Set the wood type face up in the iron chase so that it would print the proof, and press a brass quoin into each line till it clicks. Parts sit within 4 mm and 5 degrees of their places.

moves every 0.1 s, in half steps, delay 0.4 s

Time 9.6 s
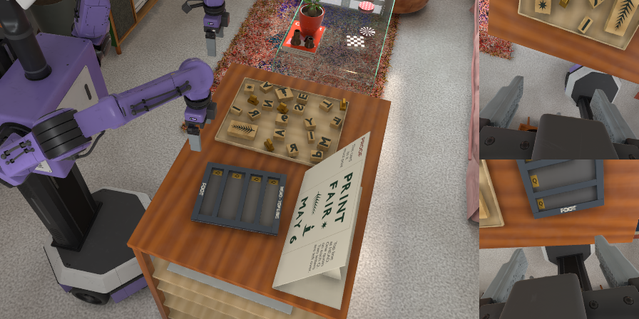C552 R477725448500600500478500402094e414661394 L485725549500600500478500402094e414643512

hold
B500500498
B500500494
B500500487
B501500479
R500500498 B501500473
L501500498 B501500467
R500500498 B501500461
L500498498 B501500455
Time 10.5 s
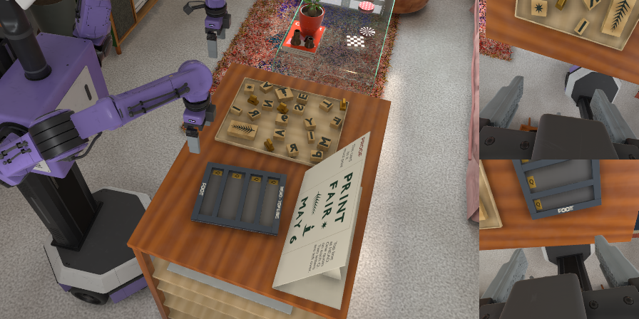C552 R476725444500600500475500403094e411661392 L488725544500600500475500403094e416643510

B501500450
B501500444
R500500498 L500500498 B501500439
L500500498 B501500435
R498500499 B502500431
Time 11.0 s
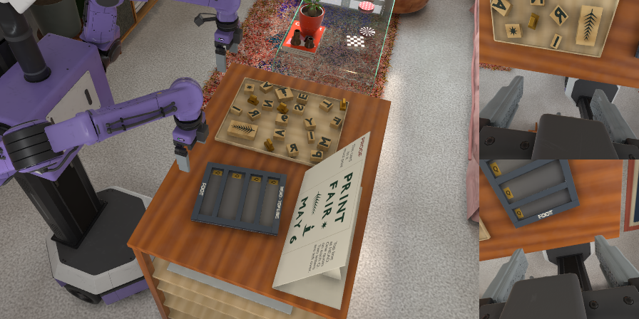C552 R471725429500600500462500407094e402661386 L496725526500600500462500407094e420643503

B502500427
B502500424
B502500421
B502500419
B502500417
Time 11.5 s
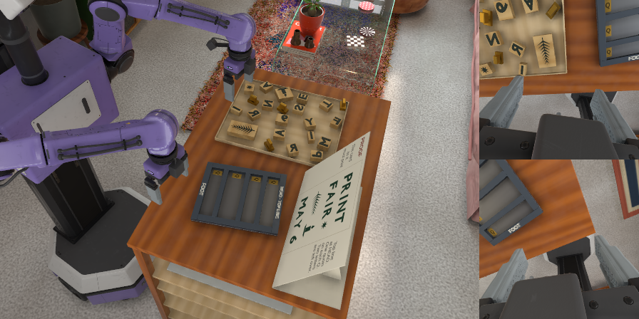C552 R455725399500600500439500421094e375661377 L506725486500600500439500421094e426643483

L500500498 B502500416
B502500415
B502500414
B502500414
R498498500 B502500415
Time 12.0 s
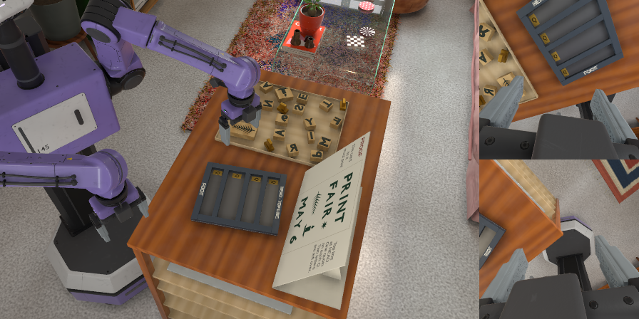C552 R429725373500600500418500443094e345661376 L503725441500600500418500443094e426643462

B502500417
B502500419
R500500500 B502500421
B502500424
L500498502 B502500427
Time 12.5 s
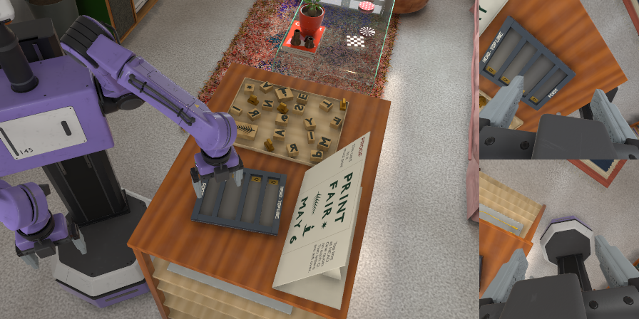C552 R394725355500600500404500472094e315661385 L485725396500600500404500472094e419643441

B502500431
B501500435
L500500502 B501500440
B501500445
B502500451
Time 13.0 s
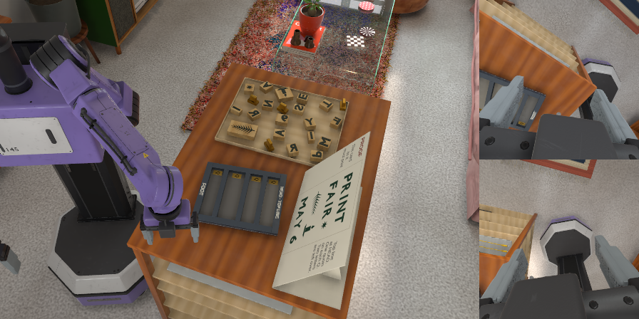C552 R359725350500600500400500500094e293661400 L459725363500600500400500500094e408643425

R502500500 B501500456
L502500500 B501500462
L502500501 B501500468
R502498501 B501500474
B500500480
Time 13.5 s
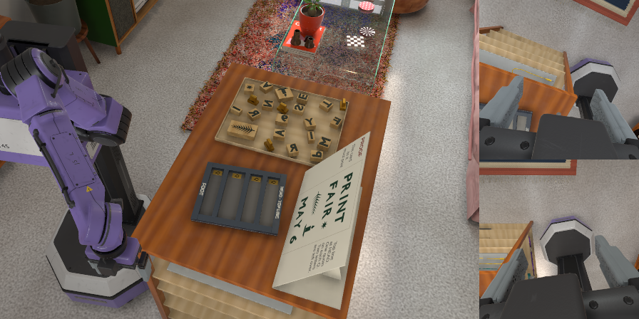C552 R335725352500600500402500520094e280661414 L435725345500600500402500520094e398643415

B500500487
R502500500 L502500501 B500500494
R502500500 B497500498
L502500501 B489500497
B477500495
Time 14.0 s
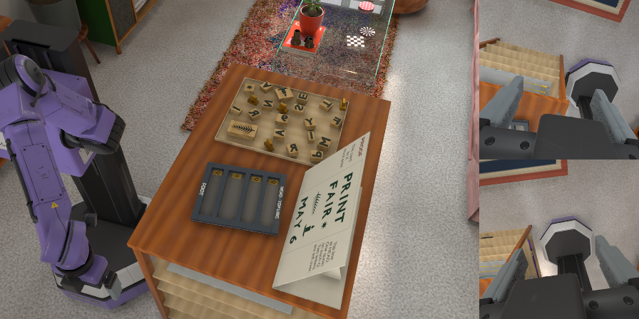C552 R324725354500600500404500529094e275661421 L424725339500600500404500529094e392643412

B466500492
B457500489
B450500486
B443501484
B437501482
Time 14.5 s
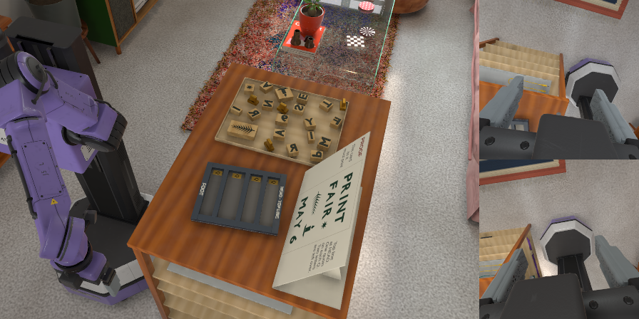C552 R325726360500600501405500530094e276661427 L424726344500600501405500530094e393643416

B434501483
B433501483
B433501482
B435501482
B439501483
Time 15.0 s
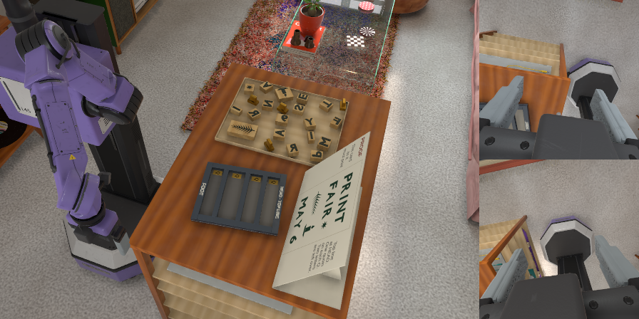C552 R328726391500600500407500536094e282661458 L426725369500600500407500536094e399643441

B445501485
B452500488
B460500490
B470500491
B481500494
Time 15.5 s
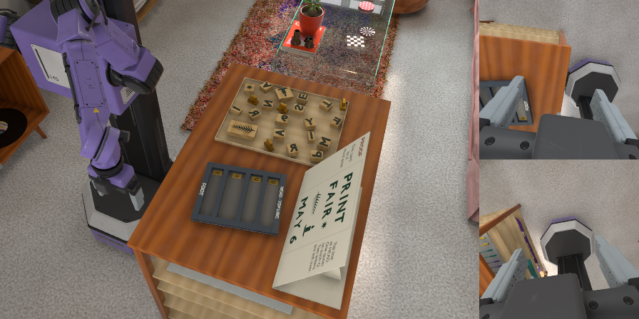C552 R334725427500600500409500542094e293661497 L430725399500600500409500542094e408643472

hold
B499500506
B501500519
B500500534
R507498502 L507498502 B500500547
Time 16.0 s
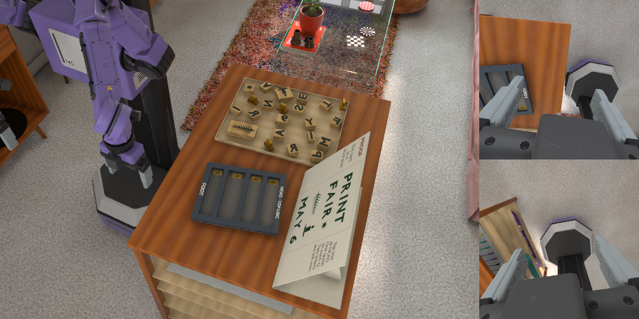C552 R338725445500600500410500545094e300661518 L434725413500600500410500545094e415643490

B500500558
L504500501 B500500567
R501500498 B500500572
B500500573
B500500572
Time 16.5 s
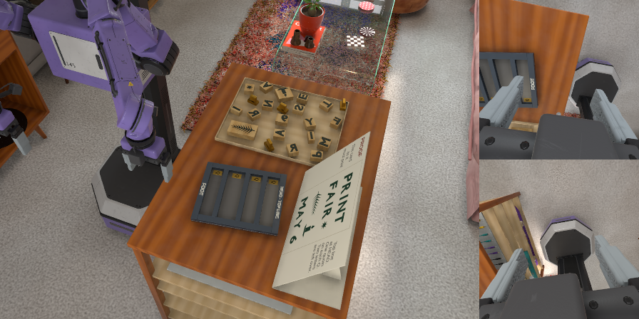C552 R354725438500600500405500532094e306661506 L452725419500600500405500532094e423643493

B500500568
B500500561
B500500551
B500500539
R496500501 B500500526
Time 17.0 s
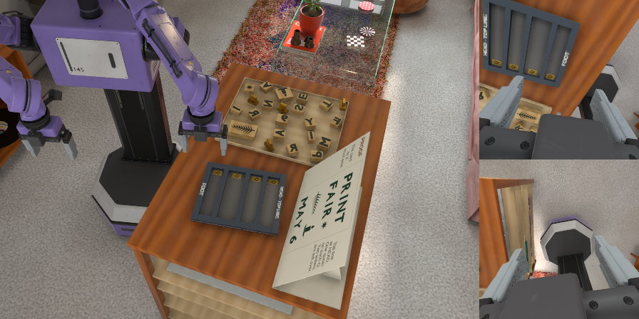C552 R386725431500600500400500506094e322661484 L486725440500600500400500506094e438643503

L496498499 B500500511
R496500499 L495500497
hold
hold
R500500500
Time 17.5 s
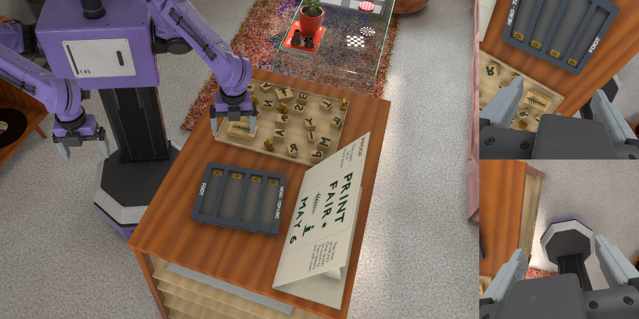C552 R402725431500600500400500493094e331661476 L500725453500600500400500493094e444643509

hold
hold
hold
R500496500 L500496500
R500484500e500484500 L500484500e500484500
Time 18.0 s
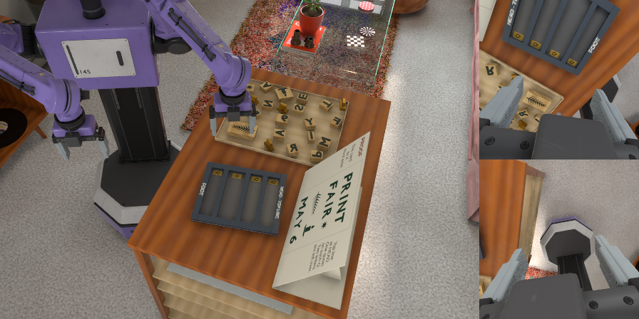C552 R401725431500600500400500493094e331661476 L499725452500600500400500493094e444643509

R500466500e500466500 L500468500e500466500
R500450500e500452500 L500450500e500452500
R500438500e500446502 L499438502e499448504
R500440500e500446502 L500440500e499448504
R500444500e500448502 L500444500e500448502
R500450502e500450500 L500450500e500450500
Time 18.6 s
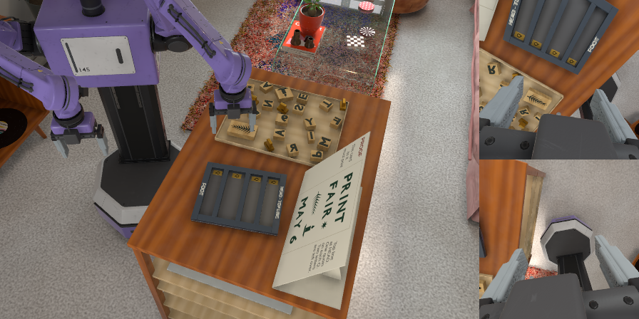C552 R401722431500600500400500493094e331659476 L499721452500600500400500493094e444641509

R500456500e500452498 L500456500e500450498
R500468500e499458496 L500468500e501456496
Le501474496
hold
R500500500
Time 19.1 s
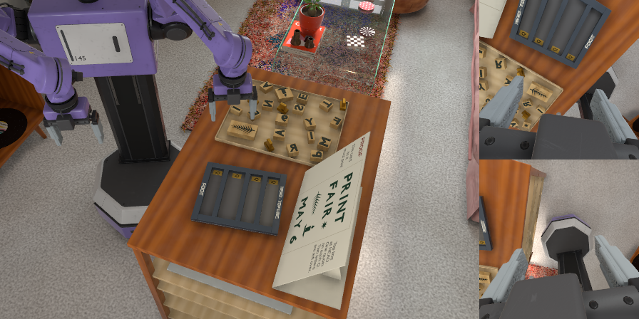C552 R401708431500600500400500493094e331645476 L499708452500600500400500493094e444627510

hold
hold
L512498505500500500460
L530500511500502500460
L559508523500504500466
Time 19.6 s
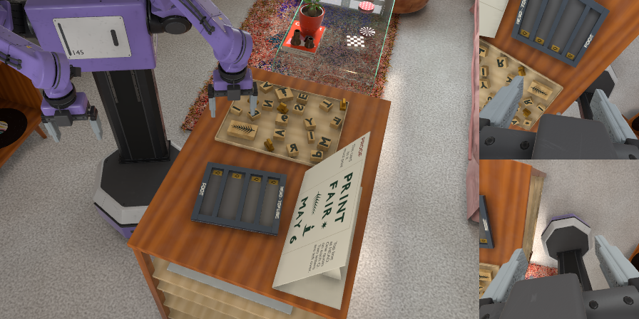C552 R401706431500600500400500493094e331642476 L499706452500600500400500493094e444624509

L586518531500508500500
L613536541500510500500e576504484
L629554547500512500500e591512478
L634574550500512500500
L631590548500512498500
L624602546500512498500
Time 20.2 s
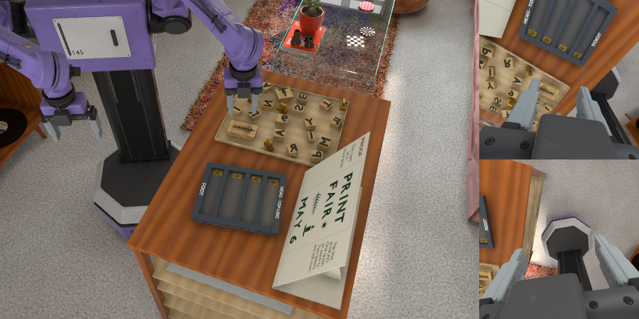C552 R401706431500600500400500493094e331642476 L510708456500600500400500496051e454624508

L618612543500512498500
L609618541500512498500
L604626539499512496500e606574480
L600630538499512496500e601584484
L593632535499512496500
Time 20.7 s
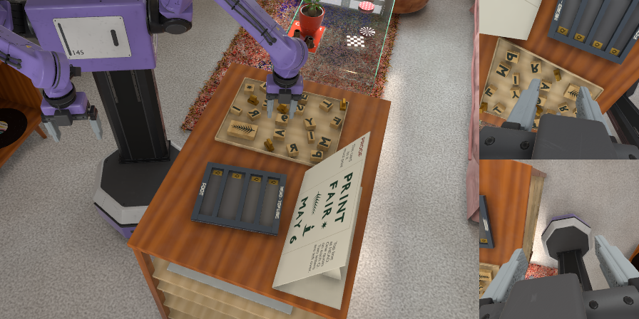C552 R401706431500600500400500493094e331642476 L539726466499600500400499505051e479631503

L584626531500510498500
L573616528500510498500
L559594521500508498500
L541568515
L522538507
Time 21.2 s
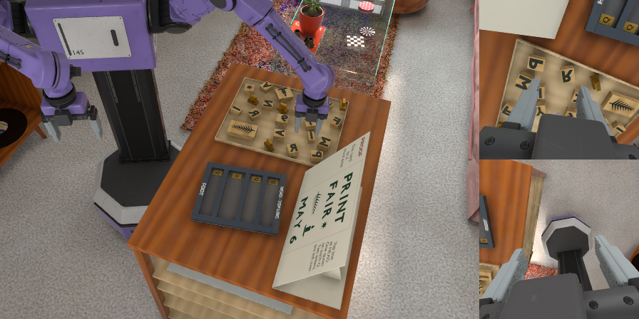C552 R401706431500600500400500493094e331642476 L561754474499600500401499515051e502650500

hold
hold
hold
hold
L498528492500502498500
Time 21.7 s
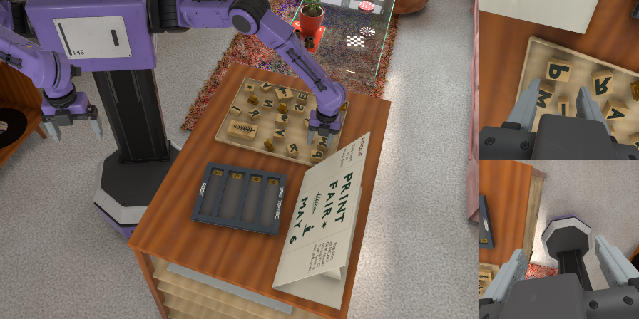C552 R401706431500600500400500493094e331642476 L571770478499600501402499519051e511662501

L497554486
L497566488
L499558494498500500500
L500540498
L500522500
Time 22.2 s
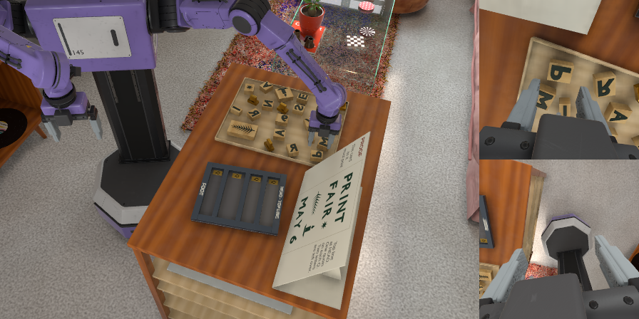C552 R401706431500600500400500493094e331642476 L571772478500600500402500519051e511663501

hold
R498500500 L498502500500500500460
L498500500500500500460
L500500500500500500460
L500500500500500500490
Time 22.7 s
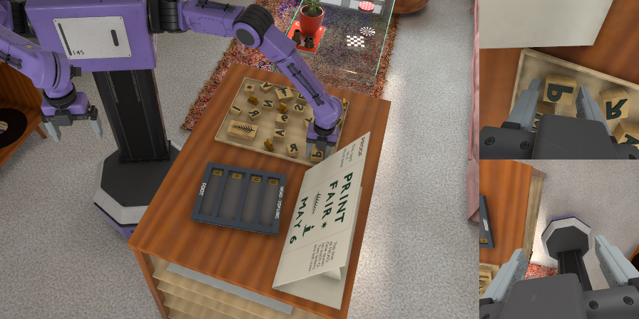C552 R401706431500600500400500493094e331642476 L571783476500600500402500519051e513672500

L500496500500500500490
L500472500500500500490
L498446499e485460497
L491434490
L482440478
L467458457
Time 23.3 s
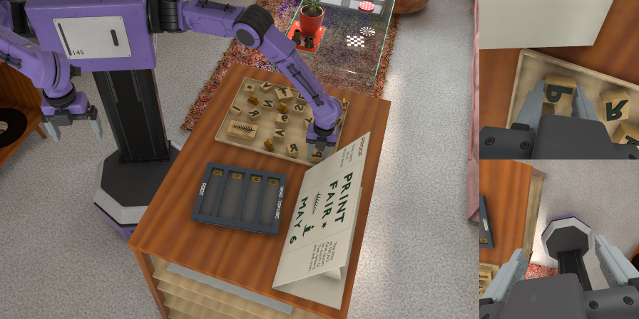C552 R401706431500600500400500493094e331642476 L571783476500600500402500519039e513671500

L454474437
L437488410
L423494395
L414498385
L414498383
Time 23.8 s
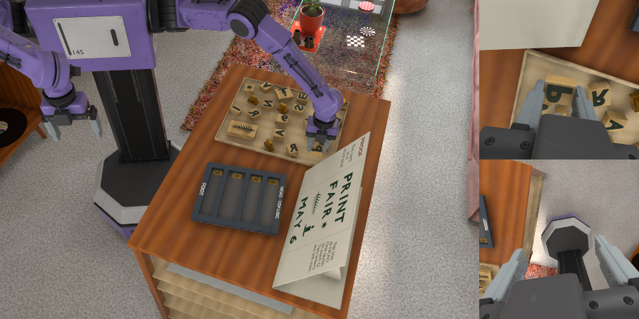C552 R401706431500600500400500493094e331642476 L567771471500600499402500519039e507662497

L414500383500502498500
L416500383499502494500e433520444
L416500383498500492500
L416500383498500492500
L420502390496500493500
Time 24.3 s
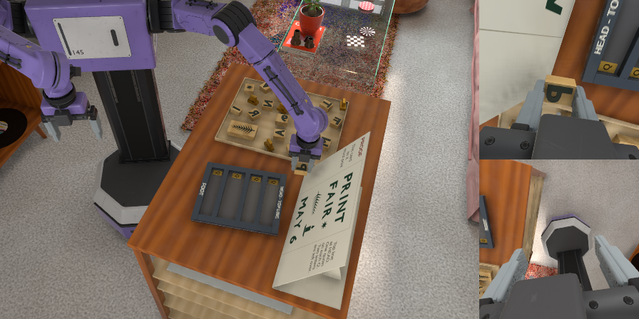C552 R401706431500600500400500493094e331642476 L550770448500600500402500520039e496663485

L431508402496500493500
L446514423496500493500
L462518443498500492500
L477514466
hold
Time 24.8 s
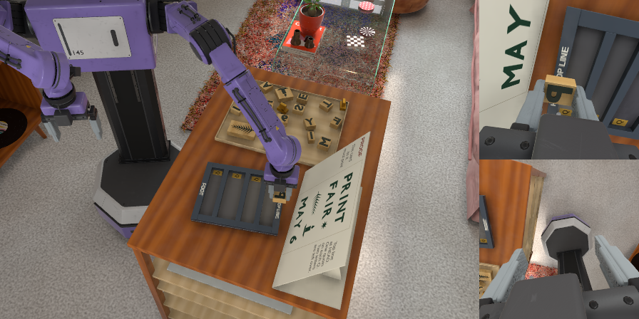C552 R401706431500600500400500493094e331642476 L532771422506600499402506520039e482670475

hold
hold
hold
hold
L500512502500500498500
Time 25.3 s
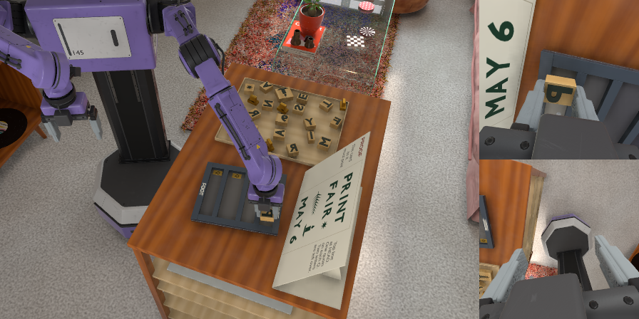C552 R401706431500600500400500493094e331642476 L525773413510599498402510520039e478675472

L500526502
L499530502
L496526501
L494518501500502502500
L494514501501502506500
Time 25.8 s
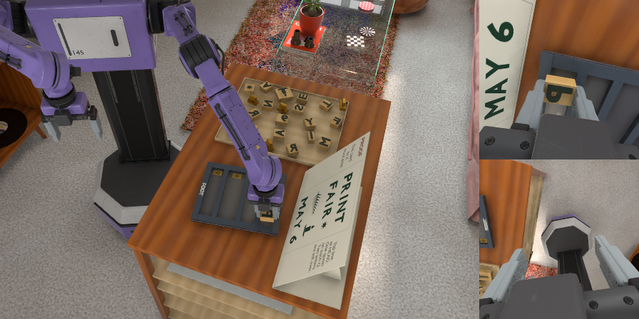C552 R401706431500600500400500493094e331642476 L525774413510599498403511520039e478675472

L497514497501500514500
L501518494503500520500
L501516494
L501510496502500508510
L500502498500500502507
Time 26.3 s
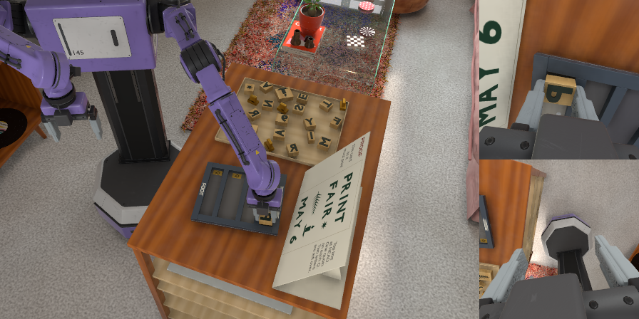C552 R401706431500600500400500493094e331642476 L524780413507600498402508520039e480680472

hold
hold
L500496500
L500478502
L501458504500498500500
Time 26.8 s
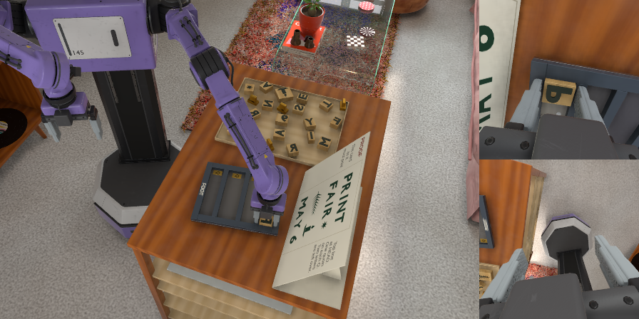C552 R401706431500600500400500493094e331642476 L524782412500600500402500520046e484686473

L503446514500490500500
L509446527500480500506
L519458551500462500500e490434509
L526472574500442500500
L537486600500420500500
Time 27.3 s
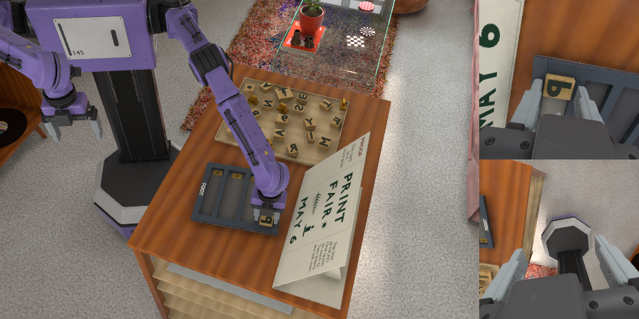C552 R401706431500600500400500493094e331642476 L525776413500600500402500519046e483680473

L541494620500406500500
L546498631502398501500
L547500635500394502500
L547500635500394502500e514464523
L547500635500394500500
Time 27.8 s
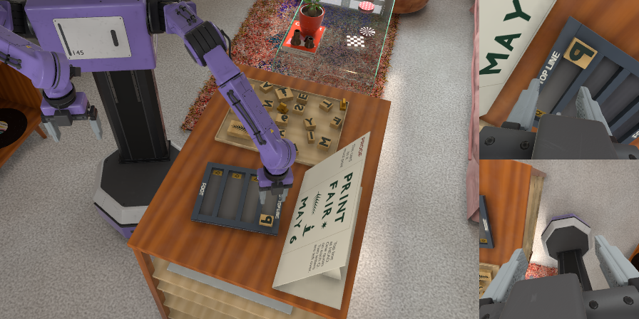C552 R401706431500600500400500493094e331642476 L531770430501600499404500472052e482665477

L547500635502394500500
L547500633502394500500
L543500627502402501500
L540500614500412500500
L530500589500430500500e522498515
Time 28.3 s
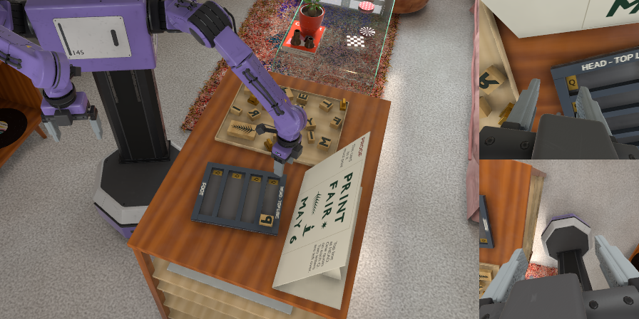C552 R401706431500600500400500493094e331642476 L541770456500600499448499415052e485657481

L521500563500450500500
L510500535502472500500
L506500515
hold
L500500502500500500500
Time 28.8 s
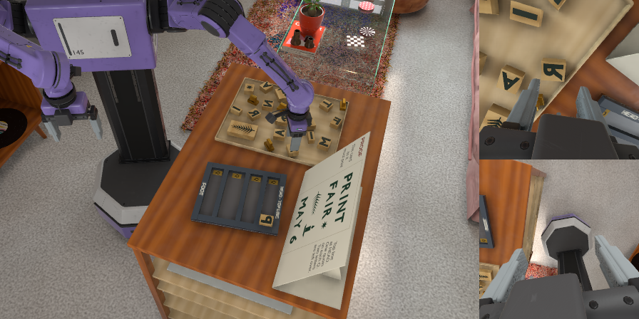C552 R401706431500600500400500493094e331642476 L550770482500600499516499401052e492654487

hold
L500504498
L501528494500502500500
L501554487500504500500
L500566490
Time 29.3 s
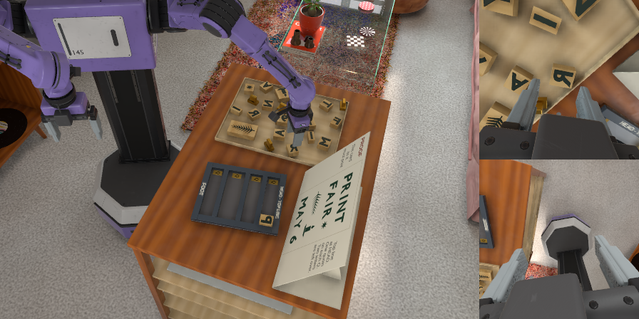C552 R401706431500600500400500493094e331642476 L551771484500600500522500402052e493655487

L501560494
L500540500
L500520500
L498508500
L498504500500500500460
